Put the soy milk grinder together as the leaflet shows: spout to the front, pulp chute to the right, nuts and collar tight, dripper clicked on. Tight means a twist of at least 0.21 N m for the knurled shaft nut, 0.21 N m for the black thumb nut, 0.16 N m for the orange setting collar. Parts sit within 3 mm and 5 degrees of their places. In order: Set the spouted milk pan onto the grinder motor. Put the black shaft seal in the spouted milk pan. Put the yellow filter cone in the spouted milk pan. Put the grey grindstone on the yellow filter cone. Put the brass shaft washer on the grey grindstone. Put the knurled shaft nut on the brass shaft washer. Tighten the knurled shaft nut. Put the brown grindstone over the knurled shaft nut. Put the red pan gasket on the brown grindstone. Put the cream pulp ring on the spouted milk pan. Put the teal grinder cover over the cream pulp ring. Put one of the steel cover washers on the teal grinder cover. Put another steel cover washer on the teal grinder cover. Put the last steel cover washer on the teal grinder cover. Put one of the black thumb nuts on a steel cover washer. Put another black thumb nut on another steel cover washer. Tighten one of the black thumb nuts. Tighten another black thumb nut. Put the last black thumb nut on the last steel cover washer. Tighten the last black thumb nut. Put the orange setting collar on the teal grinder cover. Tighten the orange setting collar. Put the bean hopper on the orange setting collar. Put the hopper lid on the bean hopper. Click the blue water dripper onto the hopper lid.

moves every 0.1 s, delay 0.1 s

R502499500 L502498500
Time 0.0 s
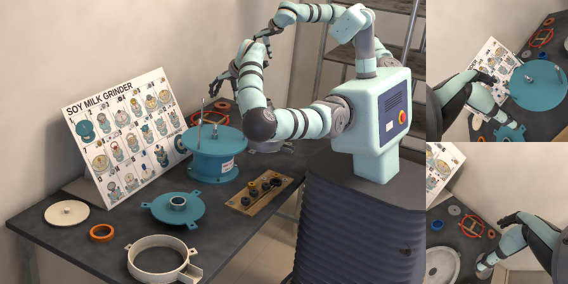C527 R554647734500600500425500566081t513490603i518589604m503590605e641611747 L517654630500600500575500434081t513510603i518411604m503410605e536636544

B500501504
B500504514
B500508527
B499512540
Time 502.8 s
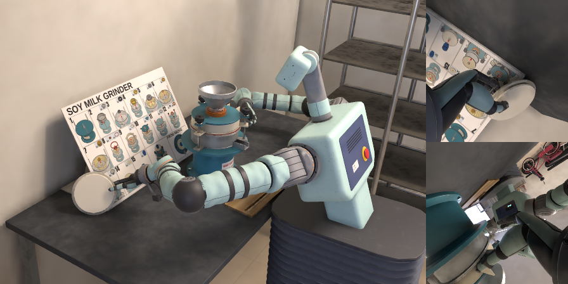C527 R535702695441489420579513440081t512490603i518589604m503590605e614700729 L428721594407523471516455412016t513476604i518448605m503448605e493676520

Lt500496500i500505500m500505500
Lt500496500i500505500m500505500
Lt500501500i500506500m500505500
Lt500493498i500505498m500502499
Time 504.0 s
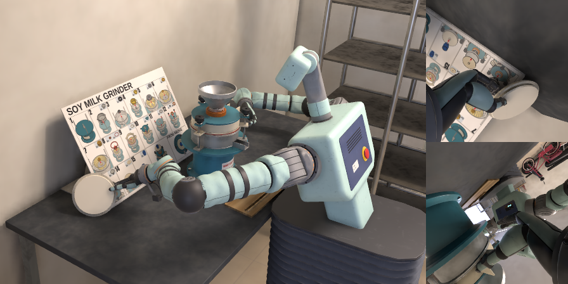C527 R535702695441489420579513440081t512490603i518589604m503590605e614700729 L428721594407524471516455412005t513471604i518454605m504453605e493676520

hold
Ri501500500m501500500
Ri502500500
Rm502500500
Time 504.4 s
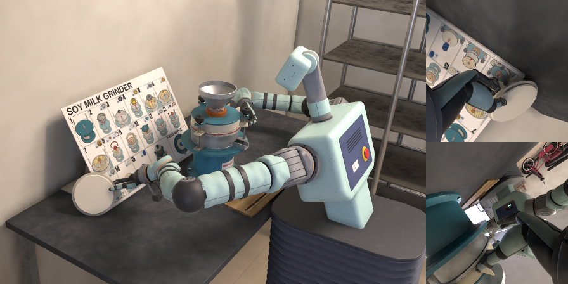C527 R535702695441489420579513440081t512490603i519589604m504590605e614700729 L428721594407524471516455412005t513471604i517454605m501453605e493676520

hold
hold
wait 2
L502490493
L503480487
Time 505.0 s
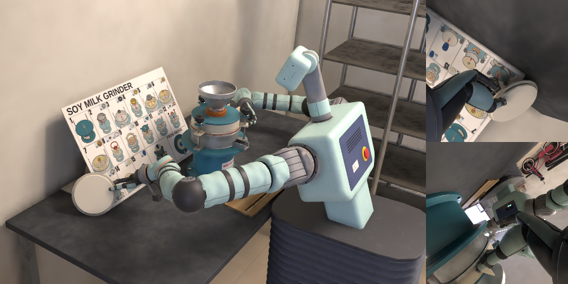C527 R535702695441489420579513440081t512490603i520587605m505590605e614700729 L428720593407524471516455412005t513471604i517453605m501454605e494675519

L502474486
R502497499t501502501i500497501m500497500 L502471488501501500500
R505489497t500508501i500492500m500492500 L505465489504505500500
R510478495501501499500t500512501i500489500m500488500 L507460490507510501500
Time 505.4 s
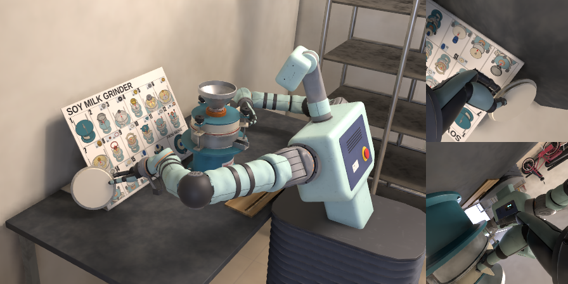C527 R536700694441489420579513440081t513492604i520584606m505586605e615699729 L430708588406525475513458410005t513471604i517453605m501454605e499666512

R515464491t500511501i500491500m500488500 L512459495510516501500
R517453488501502498500t500509500i500490500m500488500 L517461501513521499500
R516448485502503497500t500505499i500489500m500488500 L519466506514523498500
R513448483503503497500t500503498i500490500m500490500 L518473508514522497500t503467482i499523487
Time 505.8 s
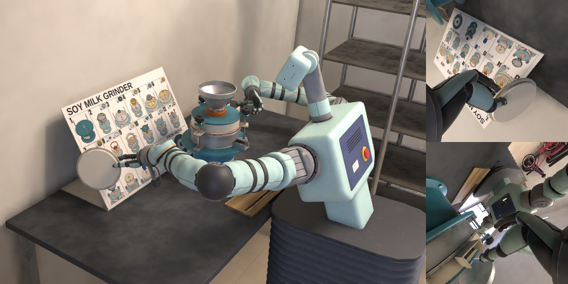C527 R542682690437494422577512437053t513505605i520570606m505571605e623690732 L436692589404527507486475404004t514471604i517453605m501454605e511653503

R508461486502502497500t500507500i500497500m500495500 L514483506510517497500
R503475491501501498500t500502500i500499500 L509490503507511497500
R501481493501501498500t501511499i500494499m500494499 L505492501505507498500
R502482492501502498500t500502500i500499500m500499500 L506493501504507498500e502489504
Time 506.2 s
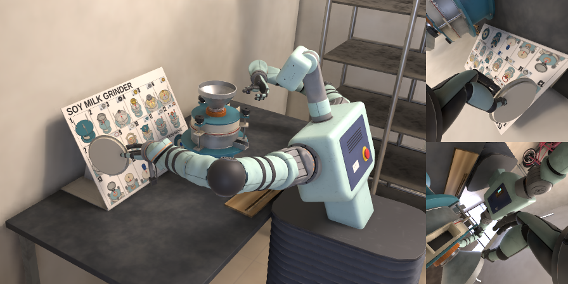C527 R544670685435499424576511436042t513510605i520565606m505565605e624684733 L440687592408529528468487406004t514471604i517453605m501454605e515649502

R502481491501502499500t500504500 L508493503504508498500e502486506
R502481491501502499500 L510493504505508498500e501487508
R497473485503504496500 L514491505507512496500e502486509
R492460474506506493500 L518487506510519493500e501486509
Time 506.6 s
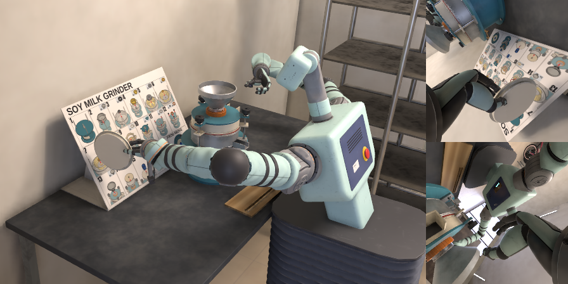C527 R543661680432504427573510433039t513514605i520565606m505565605e623679733 L444683595414529543454496411004t514471604i517453605m501454605e517642505

R486457465508508491500 L521487505510523491500t502467482m503512493
R480461460510509490500 L522487504510523489500
R474470457511511489500 L522489503509523488500
R470477455511512489500 L522491502507523487500e486519501
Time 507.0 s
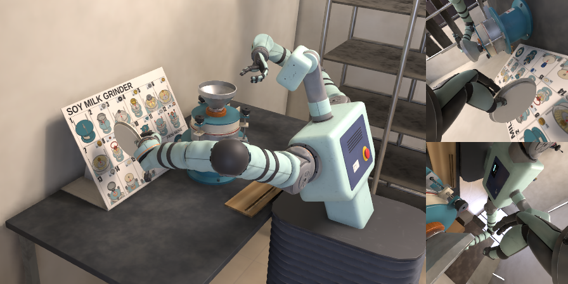C527 R535646664425526439565511425038t513514605i520565606m505565605e609664732 L453678599439532573428518433004t513471604i517453605m501454605e515642507

R469485454512512489500 L521491499506523487500e487508510
R469492453513512489500 L522491497505523486500
R469500451514513490500 L523492498504523485500
R470506451515513490500 L522493499503523485500
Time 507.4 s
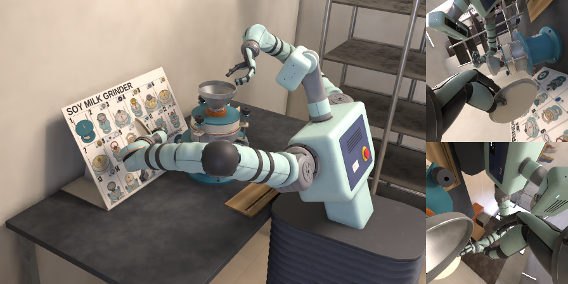C527 R520643643423549460554517417038t513514605i520565606m505565605e589647721 L463676600475534591416539462004t513471604i517453605m501454605e509642514

R473512451515513490500 L522495497501523485500t501467482i499524487
R475518451515512491500 L521496496499523485500
R478523452514512492500 L521498495497523486500
R480528454514512492500 L521500493496524486500
